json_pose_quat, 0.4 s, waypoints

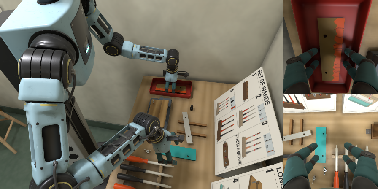R 374 -256 121, 39 -3 -92, -30 -95 -10, 64, tips 18 -40 131, 19 40 131, -19 40 131, -19 -40 131. L 470 197 19, 0 2 -100, -32 -95 -2, 65, tips 19 41 131, 19 -40 131, -19 -40 131, -19 40 131. Base. Camera 276 -602 837, 1 69 -73, 99 -10 -7
{"right": {"position": [0.374, -0.256, 0.121], "rotation": [0.018, -0.966, 0.159, -0.201], "gripper": 0.064, "thumb": [0.018, -0.040, 0.131], "index": [0.019, 0.040, 0.131], "middle": [-0.019, 0.040, 0.131], "ring": [-0.019, -0.040, 0.131]}, "left": {"position": [0.470, 0.197, 0.019], "rotation": [0.010, -0.987, 0.161, 0.000], "gripper": 0.065, "thumb": [0.019, 0.041, 0.131], "index": [0.019, -0.040, 0.131], "middle": [-0.019, -0.040, 0.131], "ring": [-0.019, 0.040, 0.131]}, "base": [0.000, 0.000, 0.000]}

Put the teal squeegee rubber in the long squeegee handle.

{"right": {"position": [0.378, -0.237, 0.107], "rotation": [0.029, -0.967, 0.157, -0.201], "gripper": 0.065}, "left": {"position": [0.470, 0.197, 0.047], "rotation": [0.008, -0.986, 0.165, -0.006], "gripper": 0.066, "index": [0.019, -0.041, 0.131], "middle": [-0.019, -0.041, 0.131], "ring": [-0.019, 0.042, 0.131]}}
